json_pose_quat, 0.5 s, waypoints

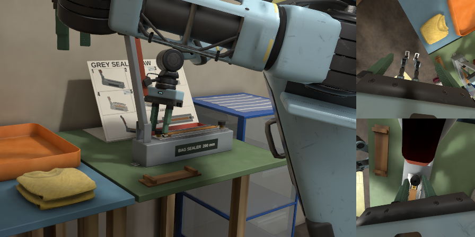R 394 -410 103, 9 21 -97, 92 -39 0, 33. L 495 20 380, 0 0 -100, 0 -100 0, 110. Base. Camera 177 868 441, 12 -97 -23, -99 -13 4
{"right": {"position": [0.394, -0.410, 0.103], "rotation": [0.063, -0.827, -0.550, -0.094], "gripper": 0.033}, "left": {"position": [0.495, 0.020, 0.380], "rotation": [0.000, -1.000, 0.000, 0.000], "gripper": 0.110}, "base": [0.000, 0.000, 0.000]}

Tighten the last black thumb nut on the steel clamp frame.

{"right": {"position": [0.396, -0.409, 0.102], "rotation": [0.087, -0.597, -0.794, -0.071], "gripper": 0.018}, "left": {"position": [0.496, 0.020, 0.380]}}
